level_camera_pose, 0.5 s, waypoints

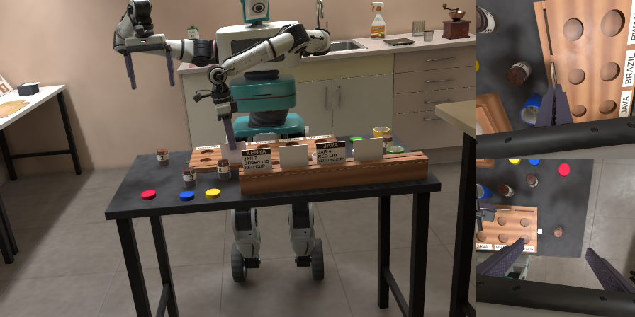R -334 322 1625, 0 100 0, -100 0 9, 128. L -74 556 1556, 11 99 1, 0 -1 100, 3. Base. Camera 642, -4 36 93, 99 10 0
R417580656500600500400500509128 L481639639511599501500499600003 B500500500

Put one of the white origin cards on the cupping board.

L482642639510599500500500600000
